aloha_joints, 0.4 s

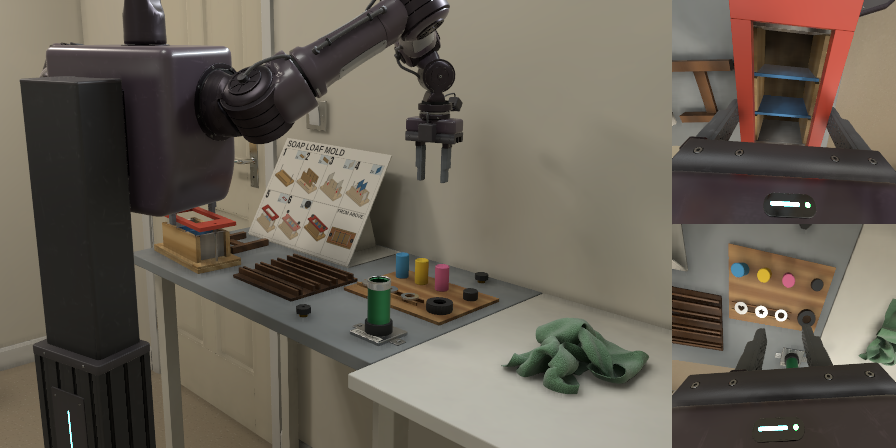R joints 133 39 -141 86 -72 33 128, 542 -318 271, 0 0 -100, 0 -100 0, 43. L joints 104 55 -122 96 -69 6 19, 488 321 109, 0 0 -100, -94 35 -1, 99. Torso joints 815. Base. Camera -869 -960 570, 82 51 -25, 53 -85 0
[1.824, 0.967, -2.124, 1.677, -1.205, 0.104, 0.336, 0.90, 2.318, 0.674, -2.452, 1.504, -1.253, 0.581, 2.238, 0.39, 0.815, 0.000, 0.000, 0.000]

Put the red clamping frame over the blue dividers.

[1.791, 0.956, -2.127, 1.660, -1.176, 0.091, 0.334, 0.81, 2.318, 0.675, -2.452, 1.505, -1.253, 0.581, 2.238, 0.39, 0.815, 0.000, 0.000, 0.000]
